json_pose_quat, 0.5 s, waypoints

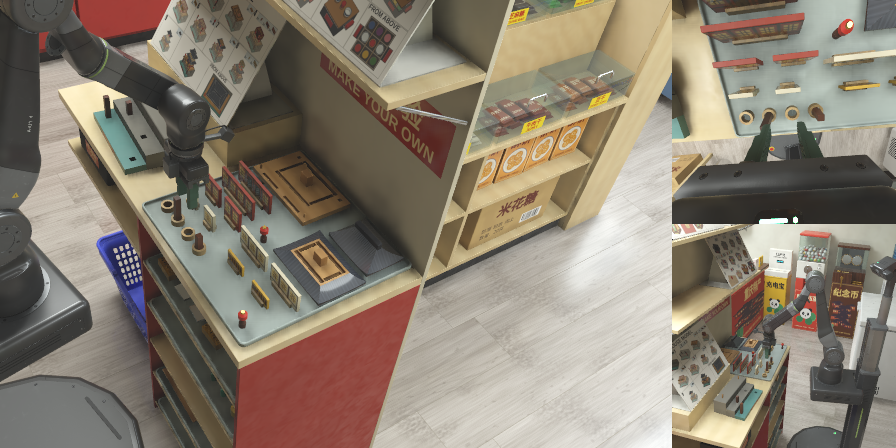R 445 -69 109, 0 1 -100, -19 -98 -1, 37. Base. Camera -240 -1009 1179, 57 44 -69, 70 -70 12
{"arm": {"position": [0.445, -0.069, 0.109], "rotation": [0.003, -0.996, 0.094, 0.000], "gripper": 0.037}, "base": [0.000, 0.000, 0.000]}

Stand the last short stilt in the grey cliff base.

{"arm": {"position": [0.426, -0.135, 0.088], "rotation": [-0.002, -0.996, 0.089, 0.000]}}
